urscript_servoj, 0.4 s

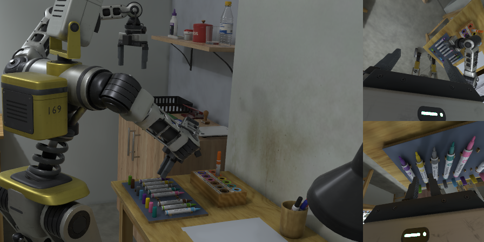R joints 50 14 -52 61 71 -102 68, 445 -78 807, -41 26 -87, -53 -85 0, 26. L joints 130 22 -112 70 -54 98 -136, 487 129 1200, 0 0 -100, 0 -100 0, 110. Torso joints 428. Base. Camera -841 -1046 1400, 80 55 -23, 58 -81 6
servoj([0.8736, 0.2441, -0.9076, 1.0597, 1.2461, -1.7753, 1.1924]) # right
rq_move(196) # right
servoj([2.2643, 0.3787, -1.9487, 1.2303, -0.9439, 1.7086, -2.3694]) # left
rq_move(0) # left
set_torso([0.428])
set_base([0.000, 0.000, 0.0000])

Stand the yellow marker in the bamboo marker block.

servoj([0.8654, 0.2363, -0.9073, 1.0430, 1.2485, -1.7679, 1.1823]) # right
